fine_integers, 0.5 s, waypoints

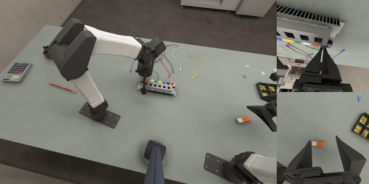R 342 -323 909, 33 22 -92, 79 -60 14, 75. L 335 176 838, 46 9 -88, -19 98 0, 6. Camera -98 27 1430, 48 21 -86, 40 -92 0
34171,-32295,90927,-26987,-13913,-6239,7500,33467,17601,83761,-2523,26411,661,622

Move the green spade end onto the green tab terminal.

34171,-32292,90928,-26986,-13913,-6241,7500,39754,17886,88434,-3687,23535,18,0
